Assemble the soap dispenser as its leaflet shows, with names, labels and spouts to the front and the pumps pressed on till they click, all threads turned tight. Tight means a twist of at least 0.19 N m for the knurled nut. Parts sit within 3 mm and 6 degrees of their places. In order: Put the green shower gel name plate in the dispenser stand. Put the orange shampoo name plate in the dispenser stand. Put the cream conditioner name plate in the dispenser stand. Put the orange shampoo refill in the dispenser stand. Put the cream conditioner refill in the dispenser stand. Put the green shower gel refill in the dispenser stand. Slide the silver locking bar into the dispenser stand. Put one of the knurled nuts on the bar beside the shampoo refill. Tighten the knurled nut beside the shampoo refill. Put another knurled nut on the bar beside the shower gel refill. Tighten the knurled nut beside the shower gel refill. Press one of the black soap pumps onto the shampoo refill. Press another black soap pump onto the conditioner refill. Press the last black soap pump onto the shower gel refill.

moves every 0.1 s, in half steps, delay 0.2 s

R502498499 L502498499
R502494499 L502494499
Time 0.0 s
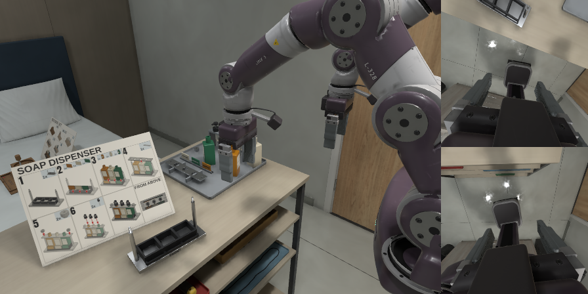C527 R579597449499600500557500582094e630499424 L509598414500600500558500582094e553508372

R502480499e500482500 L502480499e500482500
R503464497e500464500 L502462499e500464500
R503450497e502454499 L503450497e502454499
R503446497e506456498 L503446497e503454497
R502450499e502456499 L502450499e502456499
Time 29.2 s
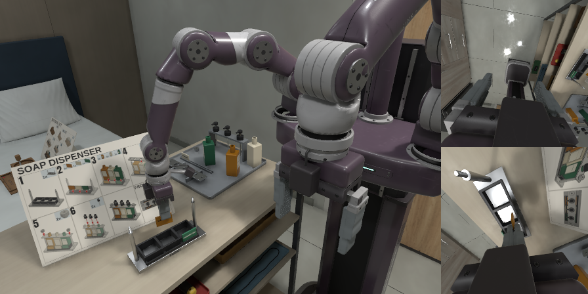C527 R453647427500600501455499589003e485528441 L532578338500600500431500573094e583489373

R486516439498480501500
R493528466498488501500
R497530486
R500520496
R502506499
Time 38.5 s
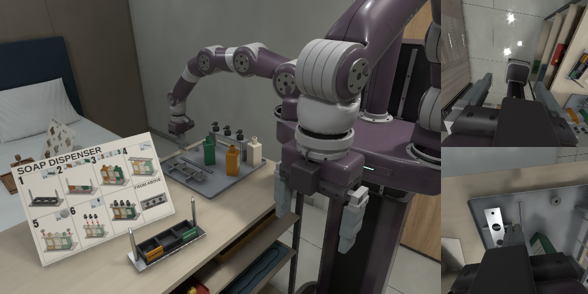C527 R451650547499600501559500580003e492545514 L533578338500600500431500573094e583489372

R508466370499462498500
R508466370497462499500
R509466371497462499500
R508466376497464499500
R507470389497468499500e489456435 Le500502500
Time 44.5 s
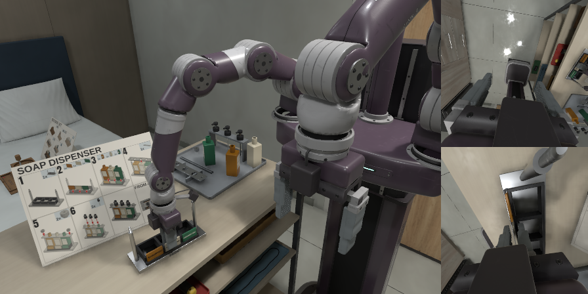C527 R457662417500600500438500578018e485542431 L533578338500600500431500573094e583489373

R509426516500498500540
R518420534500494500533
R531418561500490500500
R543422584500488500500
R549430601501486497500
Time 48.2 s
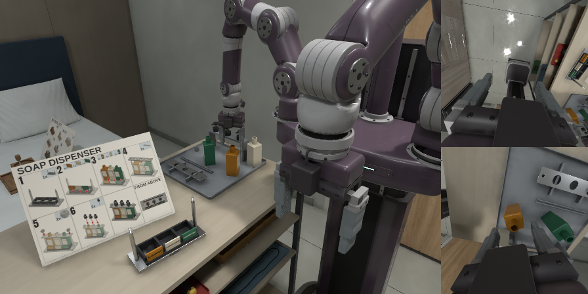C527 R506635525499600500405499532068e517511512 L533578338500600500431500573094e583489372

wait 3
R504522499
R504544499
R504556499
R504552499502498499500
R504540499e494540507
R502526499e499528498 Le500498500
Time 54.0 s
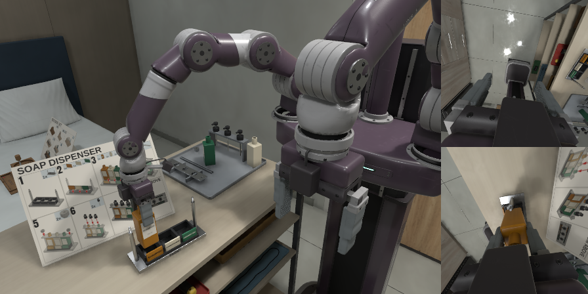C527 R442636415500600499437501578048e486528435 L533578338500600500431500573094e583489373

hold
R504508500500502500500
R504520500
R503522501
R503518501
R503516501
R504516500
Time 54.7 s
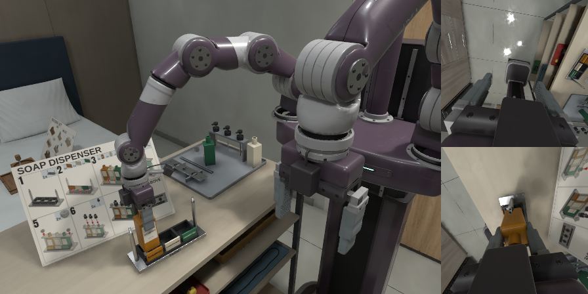C527 R442640415500600499438501578048e486531435 L532578338500600500431500573094e583489373

R503518501
R503520501
hold
R502500499
hold
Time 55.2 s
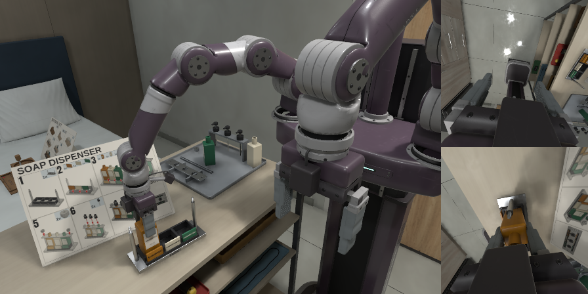C527 R443646415500600499438501579048e484536435 L533578338500600500431500573094e583489373

R504496500
hold
R503500501
R503506501500502500514
hold
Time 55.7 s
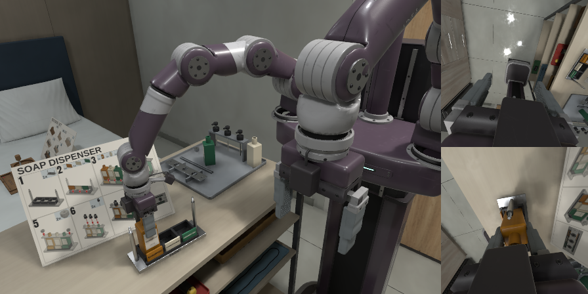C527 R443646415500600499438501578048e484537434 L533578338500600500431500573094e583489373

hold
R502498499
hold
hold
hold
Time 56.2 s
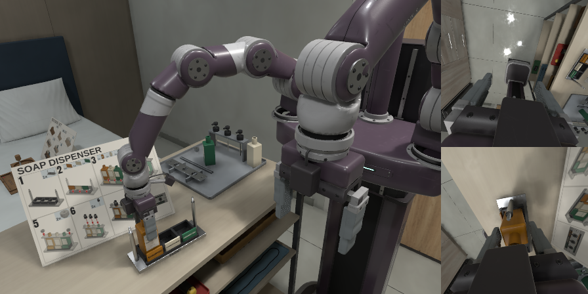C527 R443647415500600499439501579062e484537434 L533578338500600500431500573094e583489373

R503474501
R503450503501500502497
R511440511
R522444523
R539460549499500498500
R553476573
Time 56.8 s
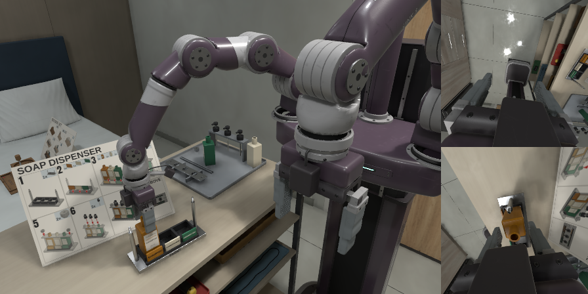C527 R444638417499600499439500579059e487527436 L533578338500600500431500573094e583489373

R567484592499502498500
R575484601
R579486604502502499500
R579490604
R577492605502502499500
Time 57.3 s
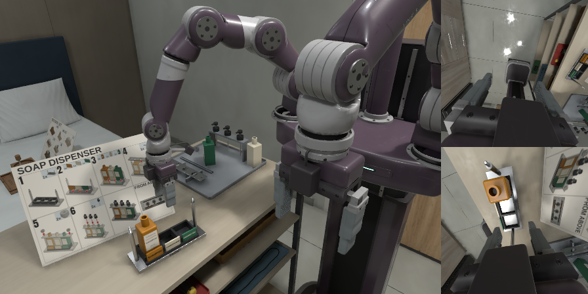C527 R459632438499600498439501580059e493513450 L533578338500600500431500573094e583489373

R577494607
R577496607501502497500
R577496607
R577494605502502499500
R577494605
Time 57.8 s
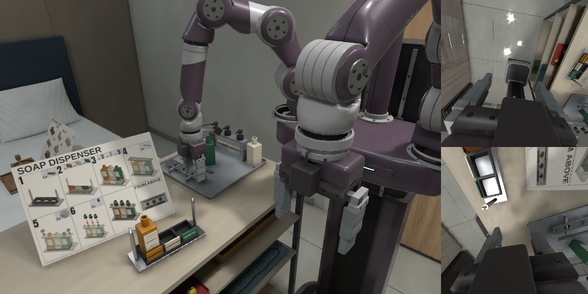C527 R478631466499600498441501581059e499507469 L533578338500600500431500573094e583489372

R577496607504502499500
R580498608
R579498606502504499500e548494586
R575494606e565498582
R574492608e575500573
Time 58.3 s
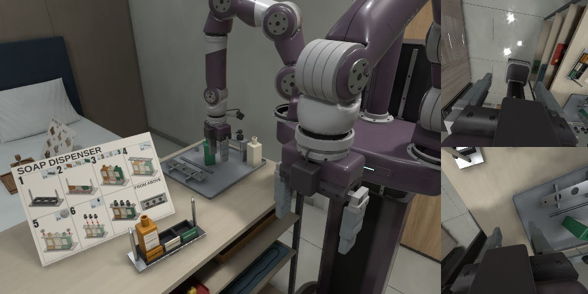C527 R498630494499600500442500581059e510504491 L533578338500600500431500573094e583489372

R576494608500502500500e571502570
R577496607e567504566
R577496607
R575496601503502497500
R568498593
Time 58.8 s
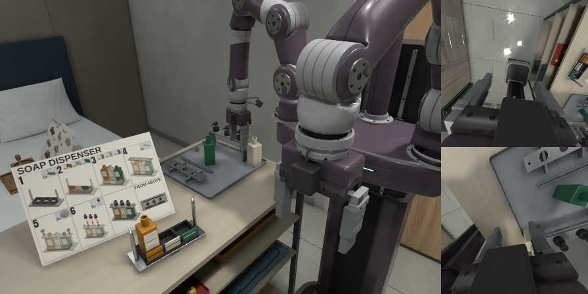C527 R514629519499600499444500583059e525505506 L533578338500600500431500573094e583489373

R553508573
R540520551502502499500
R523528530
R512530513
R504520505
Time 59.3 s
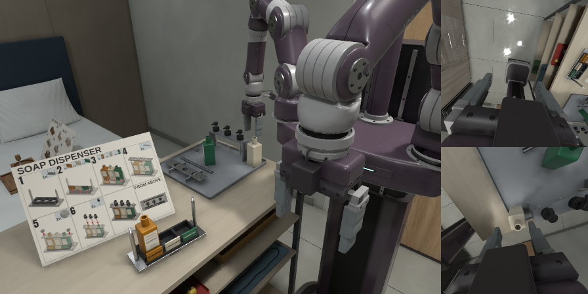C527 R530631541499600499445500583059e537509518 L533578338500600500431500573094e583489373

hold
R502500499502500499500
hold
hold
hold
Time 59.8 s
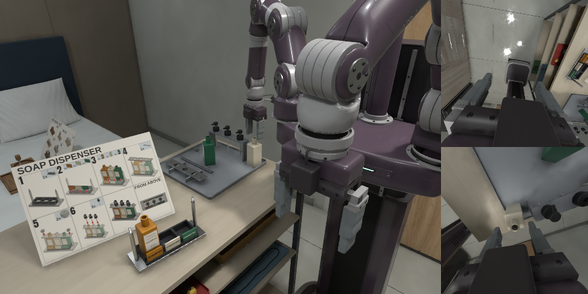C527 R531635543500600500445500583059e538512521 L533578338500600500431500573094e583489373

hold
R501498497
hold
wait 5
R502522499
R500546500
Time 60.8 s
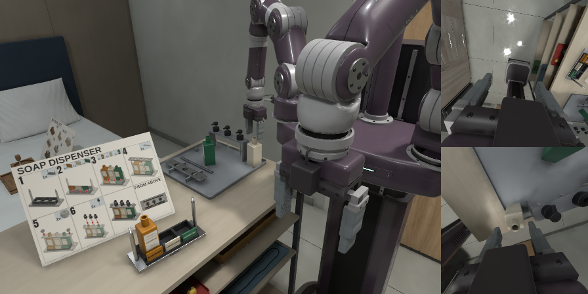C527 R531635543500600500445499583059e537512521 L533578338500600500431500573094e583489373

R500556500500502500500
R502552499
R502540499
R502526499
R501512497
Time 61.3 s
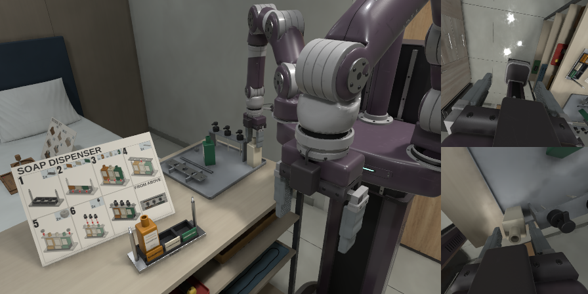C527 R531647543500600500446500584059e536524527 L533578338500600500431500573094e583489373

hold
hold
R502496499500500500460
R502498499500500500460
R502498499500500500460
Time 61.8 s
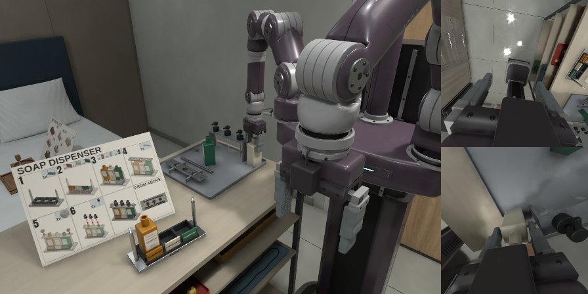C527 R531650543500600500446500584059e535525527 L533578338500600500431500573094e583489373

R502498499500500500490
R502498499500500500490
R502498499500500500490
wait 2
R502480499
R501460497
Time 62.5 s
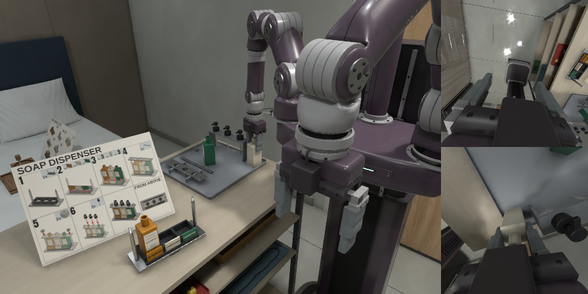C527 R531650543500600500446500584048e535525527 L533578338500600500431500573094e583489373

R496446491500506500500
R488442477500514500500
R474450457500530500500
R459464435500548500500
R443470413500564500500
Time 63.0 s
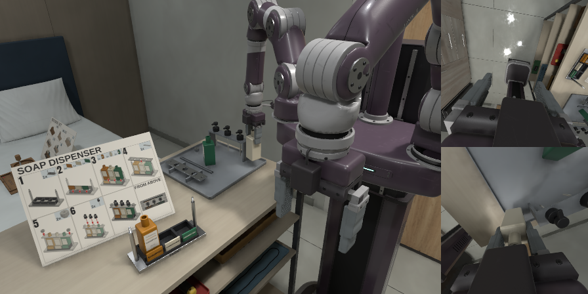C527 R529639540500600501452499588048e535516522 L533578338500600499431500573094e583489373

R436468401498572501500
R433466393498576501500
R434466391498578501500
R433468393498578501500
R433468393498578501500e451472416
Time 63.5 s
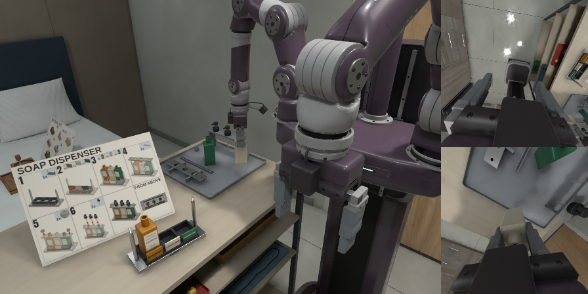C527 R511630513500600501519499598048e521504502 L533578338500600499431500573094e583489373

R432468396498578501500e462474410
R432466396498578501500e474478409
R433466393498578501500e481480411
R433466393499578503500
R433466393499578503500
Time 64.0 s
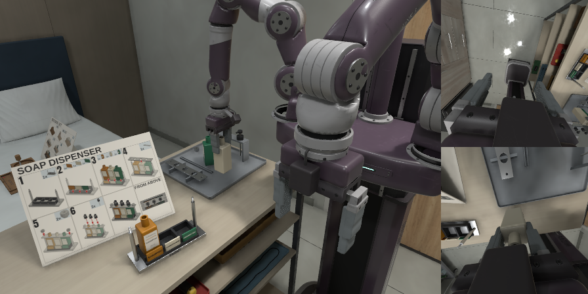C527 R495623488501600501574499567048e512499484 L532578338500600499431500573094e583489372

R433468393496578501500
R432468396496578501500
R433470398499576503500
R442474409499566503500
R454482424498554501500
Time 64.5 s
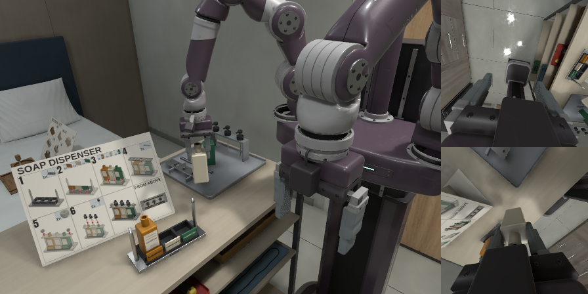C527 R477615460500600500600500502048e509496464 L532578338500600500431500573094e583489372

R467490444496542501500
R475494460499530503500
R485496474498520501500
R488498477498518501500
R479508465500528500500
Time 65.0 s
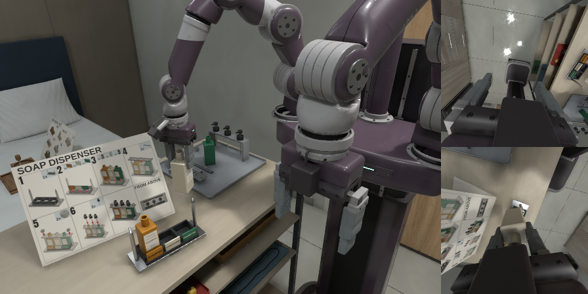C527 R467612444500600500592500462048e505498453 L533578338500600500431500573094e583489373

R466522447501540502500
R458548433500548500500
R457570431498550501500
R467578444499542503500
R478572461499530503500
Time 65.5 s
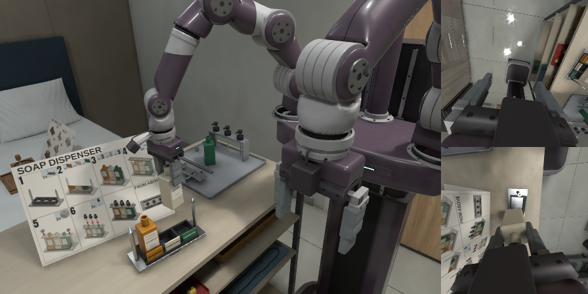C527 R457622430501600500573499431048e496509444 L533578338500600500431500573094e583489372

R489556478499516503500
R499538492
R502518499499502503500
hold
R503498501500500500500
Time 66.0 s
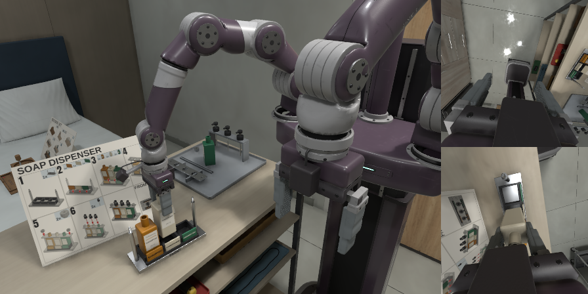C527 R454636424499600499562500421048e490521439 L533578338500600500431500573094e583488373

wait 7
R504496500
hold
hold
hold
hold
hold
hold
R503508501
R503522501
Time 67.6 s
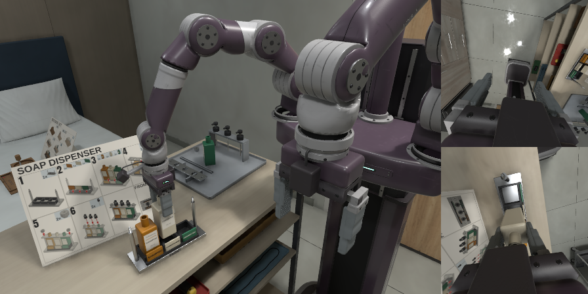C527 R454636424500600499562500421048e490521439 L533578338500600500431500573094e583489373

R501524502
R501518502
R503516501
R504516500
R504518499
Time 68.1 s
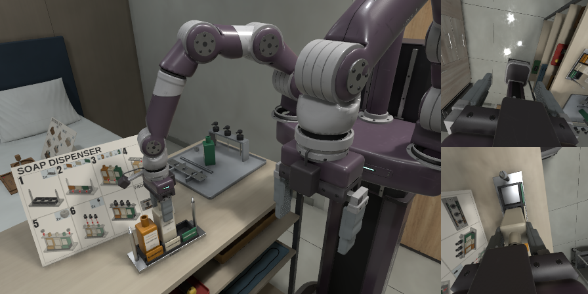C527 R454641424500600499562500421048e488525439 L532578338500600500431500573094e583489373

R502518499
R502512499
R503502501
hold
hold
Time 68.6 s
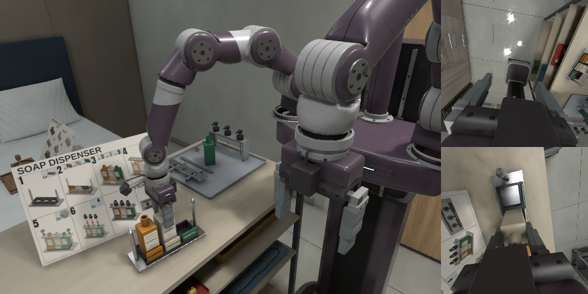C527 R454646424500600499562500421048e487529438 L532578338500600500431500573094e583489373

R503500501
R502506499500500500514
hold
hold
hold
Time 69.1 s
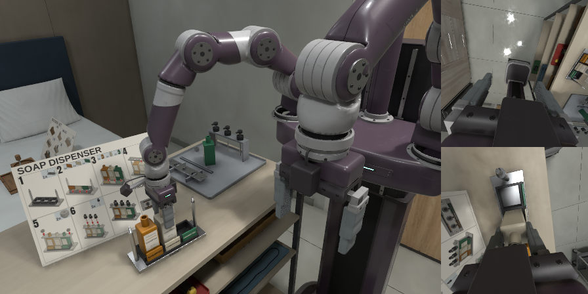C527 R454647424500600499562500421062e486530438 L533578338500600500431500573094e583489373

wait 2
R503476501
R503452503500500500506
R505440513500498500500
R509444529500494500500
R514462557500486500500
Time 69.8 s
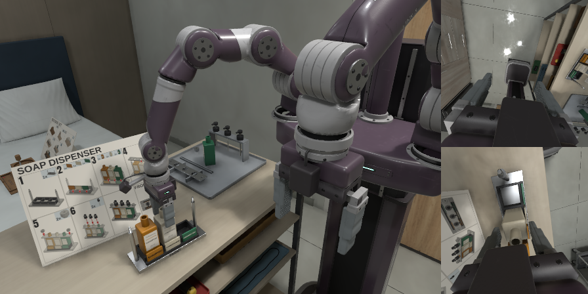C527 R454643424500600499562500421068e488526439 L532578338500600500431500573094e583489373

R520480587502478499500
R526490608502472499500
R529490620500468500500
R532492627500468500500
R532492627502468499500
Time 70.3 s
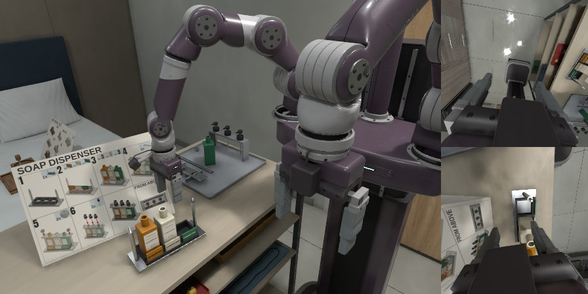C527 R458634445499600499575500434068e491515455 L533578338500600500431500573094e583489372

R532492627502468499500
R531490625502468499500
R530492628502468499500
R532492627502468499500
R532492627503468501500
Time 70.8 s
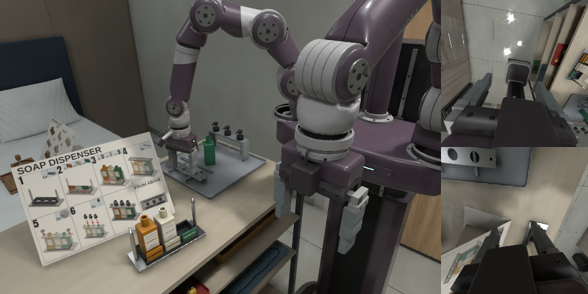C527 R466632478499600498591500459068e495511477 L533578338500600500431500573094e583489372

R530492628504466500500
R530492628504466499500
R530492628502468499500
R530492628502468499500
R531492625502468499500
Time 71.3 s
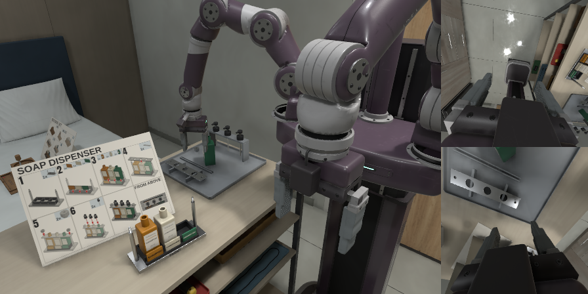C527 R472630509499600499599501485068e500511494 L533578338500600500431500573094e583489372

R529492620503470501500
R526494608503474501500
R522504586504478499500
R516516562504484499500
R510528535502492499500
